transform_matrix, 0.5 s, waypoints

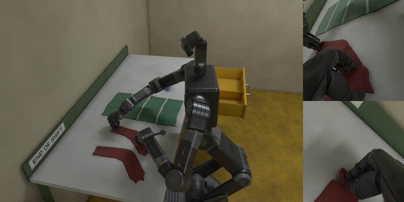R 542 -78 816, 5 -1 -100, 99 -13 5, 0, tips 16 34 124, 24 47 125, 4 45 125, -12 47 122, -27 49 109. L 307 103 825, 1 -4 -100, -37 93 -4, 53, tips 15 -12 124, 21 -80 125, 4 -81 125, -13 -81 121, -28 -84 109. Base. Camera 101 1240 1932, 11 -82 -56, -99 -10 -5
right matrix: 0.131 0.990 0.048 0.542 0.991 -0.131 -0.007 -0.078 -0.001 0.049 -0.999 0.816; gripper: 0.000; thumb: 0.016 0.034 0.124; index: 0.024 0.047 0.125; middle: 0.004 0.045 0.125; ring: -0.012 0.047 0.122; little: -0.027 0.049 0.109
left matrix: -0.930 -0.366 0.012 0.307 -0.366 0.930 -0.036 0.103 0.002 -0.038 -0.999 0.825; gripper: 0.053; thumb: 0.015 -0.012 0.124; index: 0.021 -0.080 0.125; middle: 0.004 -0.081 0.125; ring: -0.013 -0.081 0.121; little: -0.028 -0.084 0.109
base: 0.000 0.000 0.000

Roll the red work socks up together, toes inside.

right matrix: 0.122 0.991 0.055 0.541 0.992 -0.122 -0.006 -0.079 0.000 0.055 -0.998 0.810; thumb: 0.018 0.055 0.117; index: 0.019 0.035 0.120; middle: 0.005 0.040 0.122
left matrix: -0.930 -0.366 0.021 0.307 -0.366 0.930 -0.040 0.103 -0.004 -0.045 -0.999 0.811
